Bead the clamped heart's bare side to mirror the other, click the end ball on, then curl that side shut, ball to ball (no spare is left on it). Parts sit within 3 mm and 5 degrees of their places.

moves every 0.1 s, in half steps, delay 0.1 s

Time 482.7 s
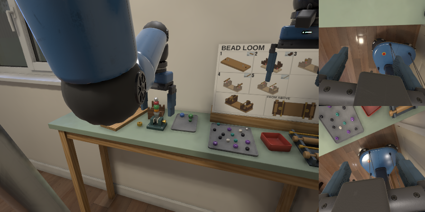C522 R583528355500600500585500447094e575495280 L496556378500600500585500447094e482513301

hold
R502502496 L502498496502500498500
R508504488502500500500 L508498490504502498500
R521512471506500498500 L521496475508504494500
R535520447508500496500 L537494455514506488500
R546524425510500494500 L550492439520506483500
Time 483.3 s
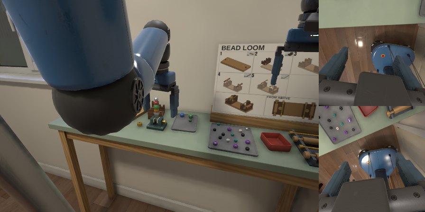C522 R588531349501600504585501447094e576500272 L501556373505600506583500445094e481515292

R548526413512500494500 L558490430525508479500
R547530409512500494500 L562488426527510479500
R541530407512500494500 L562488426527508479500
R535528407510500494500 L560490428527508479500
R531526405508500494500 L560490428527510479500
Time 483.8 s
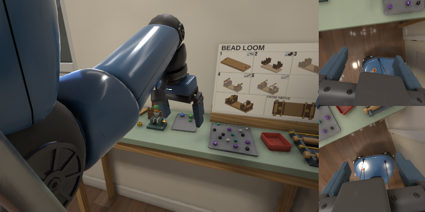C522 R600539324506599516585503448094e576513244 L517553352525592529579499438094e471515263

R527524401 L562488428527510479500
R521524397498500500500 L562488426525510479500
R517522396494500502500 L556488430523510479500
R511522396492502502500 L550490439521508481500
R507520394492502502500 L537494457516506486500
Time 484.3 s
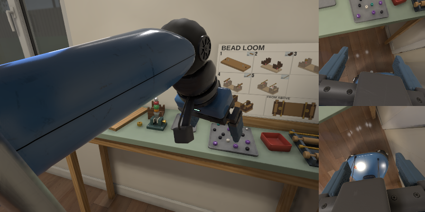C522 R605545295507599515585502447094e569516220 L533550333544577546573499431094e449508251

R503518394492500502500 L521498477510504492500
R499516400492500502500 L510500490
R496514410494500500500 L504500496
R498510434494500500500
R499506462
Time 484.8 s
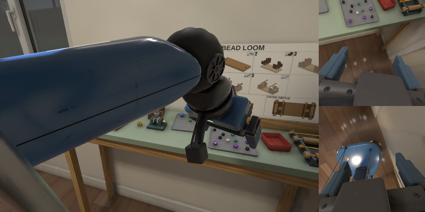C522 R605549270505599509585500447094e556514203 L536549330548573549572500430094e444506253

R500504484
hold
hold
hold
hold
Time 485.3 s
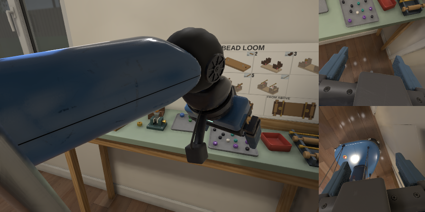C522 R605550268505600508585500447094e554513202 L536549330548573549572500430094e444506253

B501502502
B505507507
B509514513
B514522519
R496498508 B518529526
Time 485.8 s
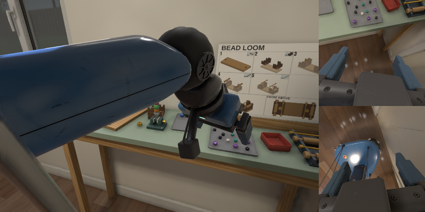C522 R602550276505599509587500451094e553513210 L530549336545573551574501433094e441506256

B522535532
B525541536
B528545540
B530549545
B531553548
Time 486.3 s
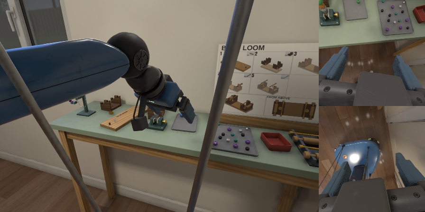C522 R581550313504600509593500464094e542513240 L501549362538573557583500444094e425506270

B533556550
B534558552
B535559553
B535559553
B534558552
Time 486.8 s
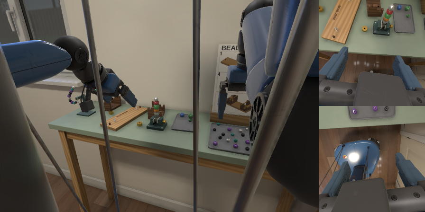C522 R544550358502600509599500483094e521513278 L456549390526573563593500462094e400506283

B533556551
B532553548
B530549545
B527545541
B524540537
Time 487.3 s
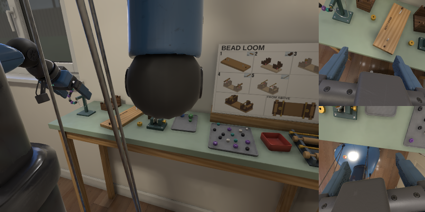C522 R503550391500600510600500501094e496513308 L412549406514573567598500480094e376506291

B521534531
B518528526
B514521520
B510514514
B505508507
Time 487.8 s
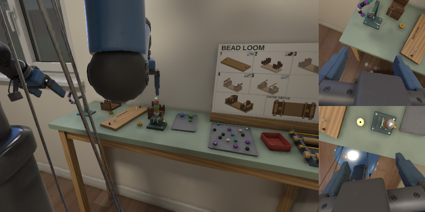C522 R481550404500600510599499511094e481513321 L388550411508573568599500489094e364506293

hold
hold
hold
hold
hold
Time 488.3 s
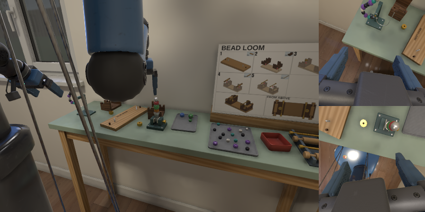C522 R481550404499600510599500511094e481513322 L388549410507573568599500489094e363506293

hold
E493500
E472501
E441502
E409502
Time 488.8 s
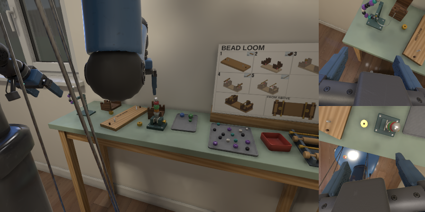C522 R480550404499600510599500511094e481513322 L388549411507573568599500489094e363506294

E381503
E363503
E356504
E361504
E379503
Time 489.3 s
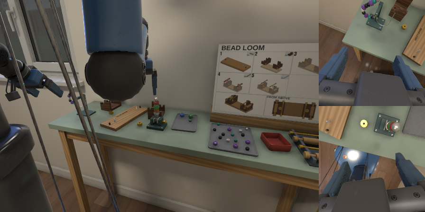C522 R480550404499600510599500511094e481513322 L388549411507573568599500489094e363506294

E407502
E442501
hold
hold
hold
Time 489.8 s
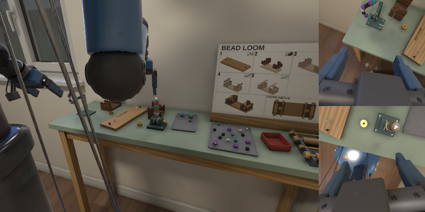C522 R480550404499600510599500511094e481513322 L388549411507573568599500489094e363506294

hold
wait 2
R508500503
R520500504500502500500
R544502507498504501500
R570504510497506499500
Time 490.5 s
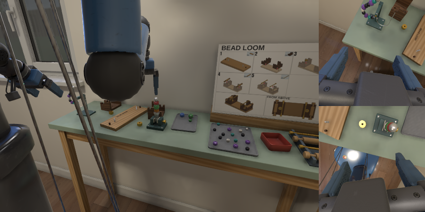C522 R484550405499600510600500510094e478514323 L388549411507573568599500489094e363506294

R590504506497508499500
R599506497497508499500
R602506489497508499500
R602506480497508499500
R602506471497510499500
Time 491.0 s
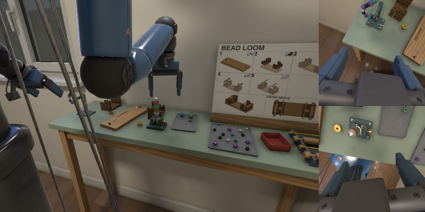C522 R509551404499600507600501503094e473515333 L388549411507573568599500489094e363506294

R599506466497512499500
R597506460495514498500
R594506455495514498500
R592506452495514498500
R591506450495514498500
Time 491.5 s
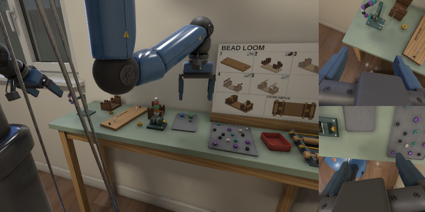C522 R536553394499600504600501491094e478516343 L388549411507573568599500489094e363506293

R589506446495514498500
R586506443496514500500
R579506447497512499500
R564506454496508497500
R541502470497506499500
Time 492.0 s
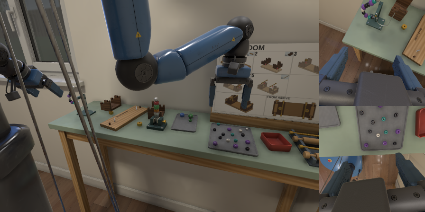C522 R559555379500600501598501479094e489516349 L388549411507573568599500489094e363506294

R521500485
R508500494
hold
R500500500499500498500
R500500500
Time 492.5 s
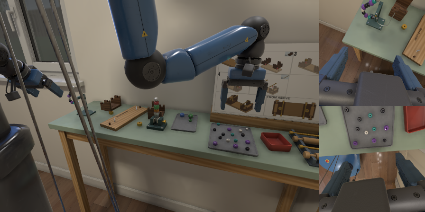C522 R563555376500600501597500477094e491516349 L388549411507573568599500489094e363506294

R498500501500500500460
R500504504500500500460
R500510509500500500460
R499526521500498500500
R498544532500496500500
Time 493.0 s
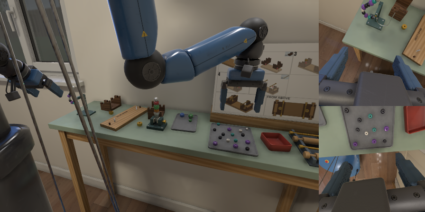C522 R563557378500600500597500477090e490516349 L388549411507573568599500489094e363506294

R497560544500496500460
R497570551500496500460
R497572555500494500466
R496570554
R496560545502496499500
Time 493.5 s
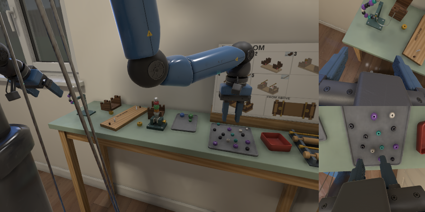C522 R562575391499600499598500481020e493515353 L388549411507573568599500489094e363506294

R497548535502496499500
R497530521
R499512512
hold
R500500500
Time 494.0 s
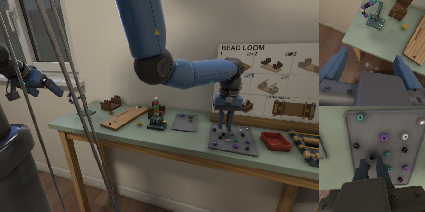C522 R562585398500600500599500483020e495515355 L388549411507573568599500489094e363506294

hold
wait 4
R502500499
hold
hold
hold
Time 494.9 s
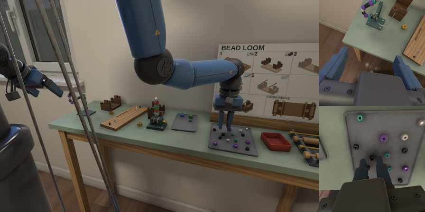C522 R562585398500600500599500483020e495515355 L388549411507573568599500489094e363506294

R498510501
R498522501
R498524501
R500522500
R500522500
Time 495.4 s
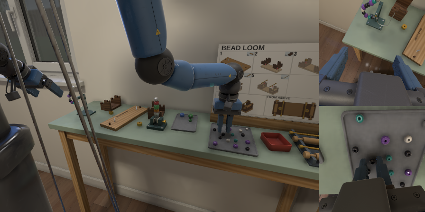C522 R562590398500600500599500483020e496514355 L388549411507573568599500489094e363506294

R500518500
hold
R500502500
R500500500500500500480
hold
hold
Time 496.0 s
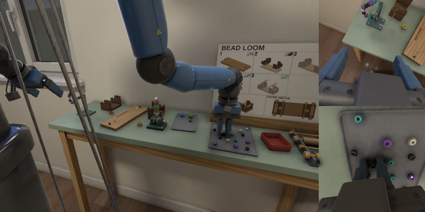C522 R562592398500600500599500483020e497514356 L388549411507573568599500489094e363506294

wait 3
R500500500
hold
hold
R500494500
R500484500
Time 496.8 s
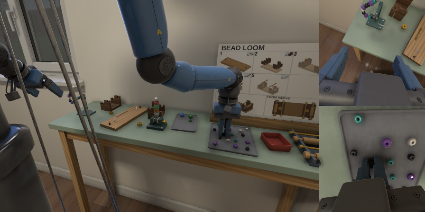C522 R562592398500600500599500483012e497514356 L388549411507573568599500489094e363506294

R496462502
R492438502
R487418502
R483404506
R476398510
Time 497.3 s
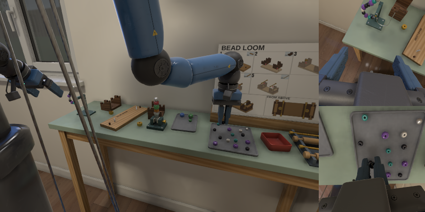C522 R559570399500600500599500483012e493515354 L388549411507573568599500489094e363506294

R468402516
R452418529
R434436542
R421460553500498500500
R413482559
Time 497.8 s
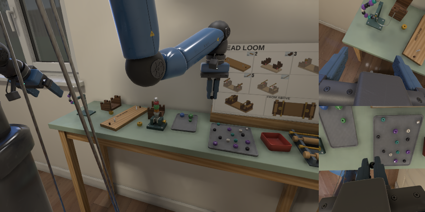C522 R544553408501600500599499484012e489516354 L388549411507573568599500489094e363506294

R411494563
R412498562
R411500558
R407500556
R403500551501498502500
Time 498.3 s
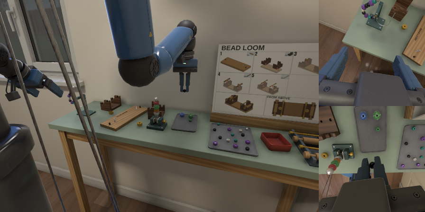C522 R520552424501600500599499484012e485516355 L388549411507573568599500489094e363506294

R400500546
R399500540
R399500535
R397502532
R394502529
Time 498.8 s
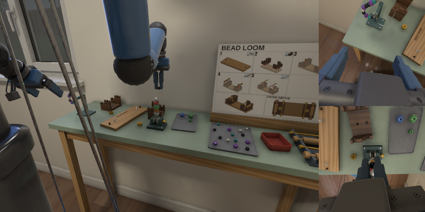C522 R492552435501600500599499485012e482515358 L388549411507573568599500489094e363506294

R395500526
R395500526
R394502524
R393502523501498502500
R392502521
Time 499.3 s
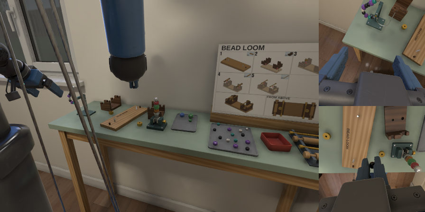C522 R463553441501600500599499485012e477514365 L388549411507573568599500489094e363506294

R393502518
R393500518
R393500518
R392502516
R393502514498498501500
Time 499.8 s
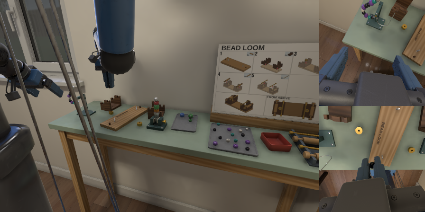C522 R433553446501600500599499486012e466510375 L388549411507573568599500489094e363506294

R394500513
R401500512
R415500509
R434500506
R458500505
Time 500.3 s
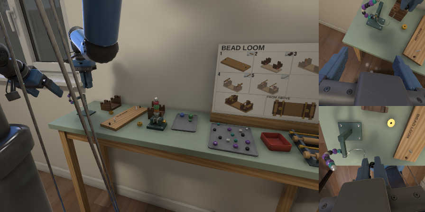C522 R408553449501600499599499486012e454503384 L388549411507573568599500489094e363506294

R479498502
hold
R500500500
hold
hold
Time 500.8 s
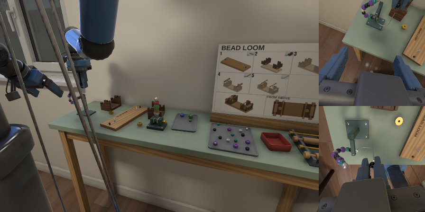C522 R405553449500600500599500486012e452502385 L388549411507573568599500489094e363506294

R502510495
R504522489
R503524492
R501520497
R502520499
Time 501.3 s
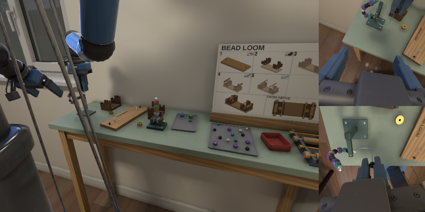C522 R406558448500600499599500487012e453503384 L388549411507573568599500489094e363506294

R500522500
R500514500
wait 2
R500500500500500500510
R500500500500500500509
hold
